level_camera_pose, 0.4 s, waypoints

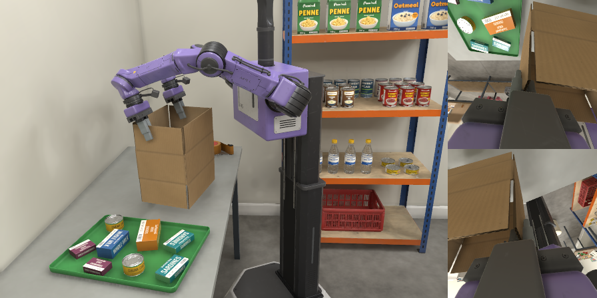R -192 427 1584, 32 94 -12, 35 0 94, 7. L -286 427 1317, 34 93 -13, 35 0 94, 7. Base. Camera 777, -2 35 94, 100 4 0
R452607646532594488535500594007 L428607579534593487535500594007 B500500500

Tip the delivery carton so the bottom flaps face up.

R453607646534593487535500594000 L428606579532594488535500594000 B500500641
